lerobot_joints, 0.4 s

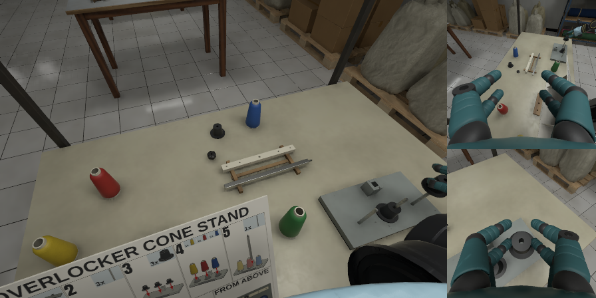R joints -46 8 77 127 62 -63 78, 199 -625 153, 62 -43 -66, -57 -82 -1, 28, tips 19 -22 131, 19 22 131, -19 23 131, -19 -23 131. L joints 42 54 3 120 -68 88 -108, 408 182 438, 28 -82 -49, -95 -31 -3, 62, tips 19 39 131, 19 -39 131, -19 -39 131, -19 39 131. Torso joints 727. Base. Camera 122 -26 602, 59 -22 -78, -35 -94 0
{"right_j1.pos": -46.4, "right_j2.pos": 8.1, "right_j3.pos": 76.9, "right_j4.pos": 126.9, "right_j5.pos": 61.7, "right_j6.pos": -63.0, "right_j7.pos": 77.5, "right_grip.pos": 26, "right_thumb_x.pos": 18.5, "right_thumb_y.pos": -22.4, "right_thumb_z.pos": 130.9, "right_index_x.pos": 18.6, "right_index_y.pos": 22.3, "right_index_z.pos": 130.8, "right_middle_x.pos": -18.6, "right_middle_y.pos": 22.8, "right_middle_z.pos": 131.1, "right_ring_x.pos": -18.6, "right_ring_y.pos": -22.8, "right_ring_z.pos": 131.1, "left_j1.pos": 42.1, "left_j2.pos": 54.3, "left_j3.pos": 3.0, "left_j4.pos": 120.3, "left_j5.pos": -67.6, "left_j6.pos": 88.3, "left_j7.pos": -107.8, "left_grip.pos": 55, "left_thumb_x.pos": 18.6, "left_thumb_y.pos": 38.8, "left_thumb_z.pos": 131.3, "left_index_x.pos": 18.6, "left_index_y.pos": -39.3, "left_index_z.pos": 130.6, "left_middle_x.pos": -18.6, "left_middle_y.pos": -39.3, "left_middle_z.pos": 130.6, "left_ring_x.pos": -18.6, "left_ring_y.pos": 39.3, "left_ring_z.pos": 130.7, "t1.pos": 727.4, "forward.pos": 0.0, "left.pos": 0.0, "turn_left.pos": 0.0}

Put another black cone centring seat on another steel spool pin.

{"right_j1.pos": -46.4, "right_j2.pos": 7.2, "right_j3.pos": 76.5, "right_j4.pos": 126.3, "right_j5.pos": 61.9, "right_j6.pos": -62.1, "right_j7.pos": 75.9, "right_grip.pos": 26, "right_thumb_x.pos": 18.5, "right_thumb_y.pos": -22.6, "right_thumb_z.pos": 130.9, "right_index_x.pos": 18.6, "right_index_y.pos": 22.7, "right_index_z.pos": 130.5, "right_middle_x.pos": -18.6, "right_middle_y.pos": 15.7, "right_middle_z.pos": 129.2, "right_ring_x.pos": -18.6, "right_ring_y.pos": -16.8, "right_ring_z.pos": 130.0, "left_j1.pos": 42.0, "left_j2.pos": 54.4, "left_j3.pos": 3.0, "left_j4.pos": 120.3, "left_j5.pos": -67.6, "left_j6.pos": 88.3, "left_j7.pos": -107.8, "left_grip.pos": 56, "left_thumb_x.pos": 18.6, "left_thumb_y.pos": 38.9, "left_thumb_z.pos": 131.2, "left_index_x.pos": 18.6, "left_index_y.pos": -40.0, "left_index_z.pos": 131.4, "left_middle_x.pos": -18.6, "left_middle_y.pos": -40.0, "left_middle_z.pos": 131.4, "left_ring_x.pos": -18.6, "left_ring_y.pos": 40.0, "left_ring_z.pos": 131.4, "t1.pos": 727.5, "forward.pos": 0.0, "left.pos": 0.0, "turn_left.pos": 0.0}
